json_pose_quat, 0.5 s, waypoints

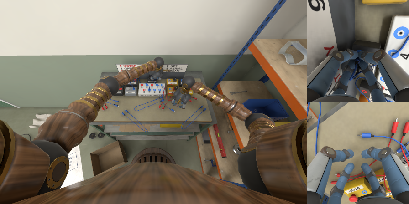R 558 -222 99, 0 0 -100, 97 25 0, 34, tips 0 -27 179, 26 0 178, 0 27 178, -27 0 179. L 869 -21 93, 36 8 -93, -64 -70 -31, 8, tips 0 14 179, 14 0 180, 0 -14 180, -14 0 179. Base. Head 0 60. Camera 103 -2 919, 50 0 -87, 0 -100 0
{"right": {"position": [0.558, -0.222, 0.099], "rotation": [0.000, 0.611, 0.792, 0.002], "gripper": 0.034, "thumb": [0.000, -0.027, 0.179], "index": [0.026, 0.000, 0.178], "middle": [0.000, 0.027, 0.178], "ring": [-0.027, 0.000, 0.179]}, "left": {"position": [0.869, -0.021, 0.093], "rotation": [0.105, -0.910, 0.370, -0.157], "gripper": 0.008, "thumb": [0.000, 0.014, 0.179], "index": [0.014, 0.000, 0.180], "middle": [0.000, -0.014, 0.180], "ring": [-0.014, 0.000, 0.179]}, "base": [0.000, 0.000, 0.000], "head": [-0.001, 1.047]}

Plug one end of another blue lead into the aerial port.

{"right": {"rotation": [0.002, 0.609, 0.793, 0.001], "thumb": [0.000, -0.028, 0.179], "ring": [-0.027, 0.000, 0.178]}, "left": {"position": [0.871, -0.020, 0.077], "rotation": [0.107, -0.909, 0.369, -0.162], "gripper": 0.000, "thumb": [0.000, -0.019, 0.154], "index": [-0.033, 0.000, 0.140], "middle": [0.000, 0.034, 0.138], "ring": [0.031, 0.000, 0.140]}, "head": [0.001, 1.048]}
